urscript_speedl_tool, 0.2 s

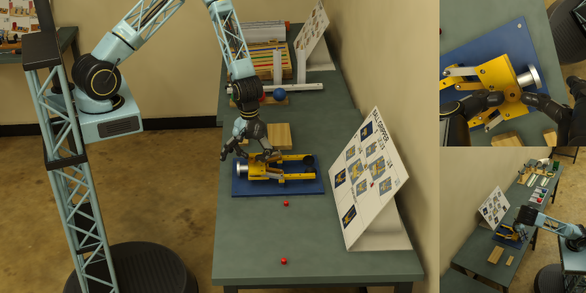R 40 1034 1602, 1 100 1, -88 0 48, 25, tips 0 -26 156, 30 103 171, 0 23 159, -30 104 172. Camera 1113, -4 52 85, 100 7 0

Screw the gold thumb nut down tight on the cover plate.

speedl(in_tool([0.000, 0.000, 0.000, 0.00, 0.00, 0.00]), a=5)
rq_move(194)
set_thumb([0.000, -0.009, 0.002])
set_index([0.000, 0.051, -0.029])
set_middle([0.000, 0.023, 0.002])
set_ring([0.000, 0.057, -0.039])
